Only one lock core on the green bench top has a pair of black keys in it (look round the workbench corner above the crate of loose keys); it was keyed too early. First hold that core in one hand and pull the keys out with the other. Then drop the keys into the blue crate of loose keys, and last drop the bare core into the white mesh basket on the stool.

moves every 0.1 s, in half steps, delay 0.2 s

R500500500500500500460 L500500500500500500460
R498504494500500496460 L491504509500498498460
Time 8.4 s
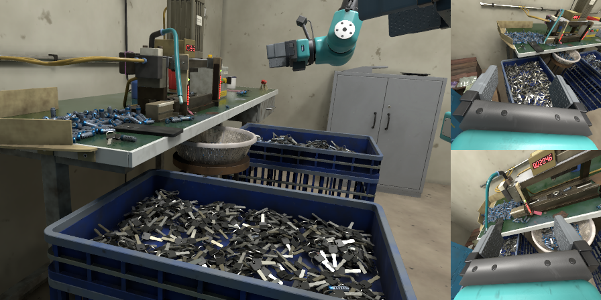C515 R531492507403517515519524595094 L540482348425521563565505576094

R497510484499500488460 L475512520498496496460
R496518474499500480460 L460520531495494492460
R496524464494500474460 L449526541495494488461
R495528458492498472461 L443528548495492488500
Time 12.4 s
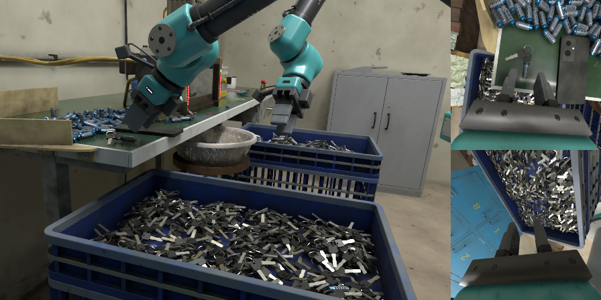C515 R534534441472577443544564563028 L455533423442580518529500596034

L484520503
L490512503
L496506502
L498502500
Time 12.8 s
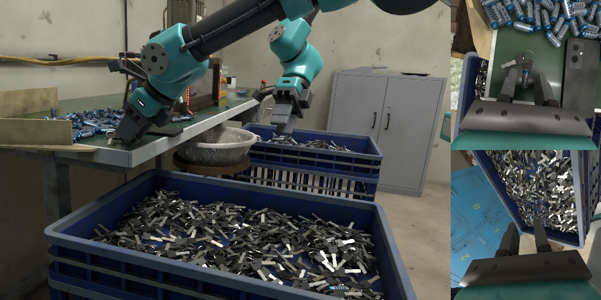C515 R534534441472577443544564563028 L451539425442580518529500596034

hold
hold
L500502500500500500466
hold
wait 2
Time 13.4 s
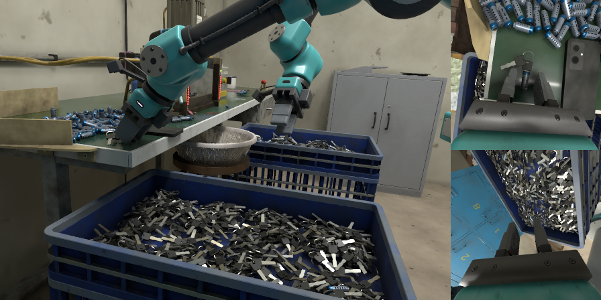C515 R534534441472577443544564563028 L451539425442580518529500596029

hold
hold
R500502500 L502496498
R500506498500498500500 L508486495
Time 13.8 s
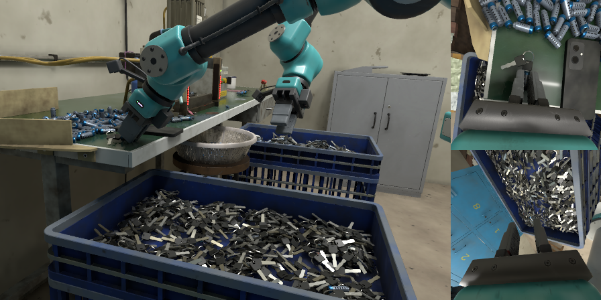C515 R534534441472577443544564563028 L451539425442580518529500596011

R500510498500496502500 L524470492
R500512496502494502500 L543456485
R500514496502494502500 L559456478502498502500
R500514496502494502500 L569466476504498502500
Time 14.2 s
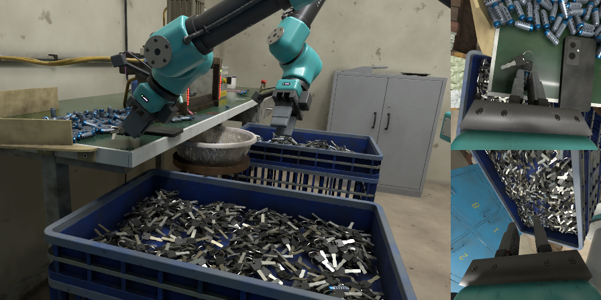C515 R534535441472577442543564564028 L455535423442579518529500596011

R498514498502492502500 L577480481504500502500
R498514496502492502500 L582496493506500502500
R500514498502494502500 L580512503510502499500
R500514496502494502500 L579526507512504497500
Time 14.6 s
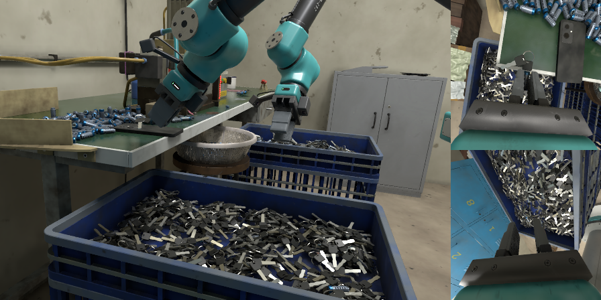C515 R534538440475577442538563568028 L470528419440578520528498596011

R497510492502494502500 L577536507512504495500
R497506484 L575542509512506493500
R497500482500498502500 L574542505514508493500
R497496480 L576540501513508491500
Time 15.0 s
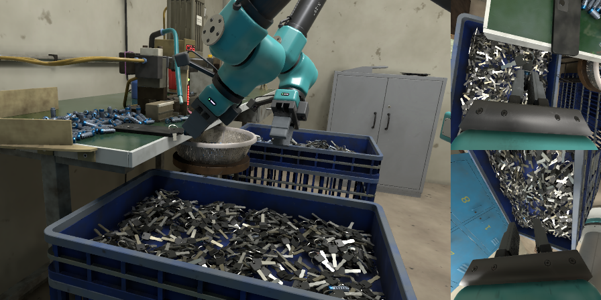C515 R534541439476578442534563570028 L487534420442577528531489594011

R497494480500498500500 L576534501513508489500
R497496482 L568528498511508489500
R499498484498498500500 L564524496511510487500
R497504486 L570524495513512483500
